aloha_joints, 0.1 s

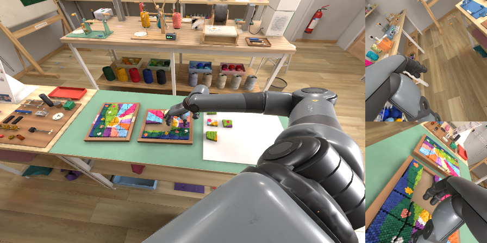R joints 26 76 -48 113 77 -38 -11, 527 -253 58, 0 0 -100, 66 75 -1, 69, tips 16 4 124, 27 89 125, 6 89 125, -13 41 66. L joints -14 107 14 123 68 -89 102, 484 477 308, 0 1 -100, -39 -92 0, 96, tips 17 13 122, 29 -106 123, 6 -107 125, -18 -107 121. Torso joints 683. Base. Head -31 50. Camera 116 -40 633, 54 -33 -77, -52 -85 0
[-0.236, 1.864, 0.242, 2.144, 1.182, -1.547, 1.783, 1.00, 0.017, 0.013, 0.122, 0.029, -0.106, 0.123, 0.006, -0.107, 0.125, -0.018, -0.107, 0.121, 0.451, 1.329, -0.834, 1.981, 1.342, -0.663, -0.188, 0.72, 0.016, 0.004, 0.124, 0.027, 0.089, 0.125, 0.006, 0.089, 0.125, -0.013, 0.041, 0.066, 0.683, 0.000, 0.000, 0.000, -0.546, 0.880]

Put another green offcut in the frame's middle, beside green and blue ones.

[-0.236, 1.860, 0.244, 2.145, 1.179, -1.551, 1.782, 1.00, 0.017, 0.013, 0.122, 0.029, -0.106, 0.123, 0.006, -0.107, 0.125, -0.018, -0.107, 0.121, 0.371, 1.409, -0.798, 2.072, 1.187, -0.619, 0.067, 0.71, 0.017, 0.004, 0.124, 0.027, 0.089, 0.125, 0.006, 0.089, 0.125, -0.013, 0.041, 0.066, 0.683, 0.000, 0.000, 0.000, -0.545, 0.879]
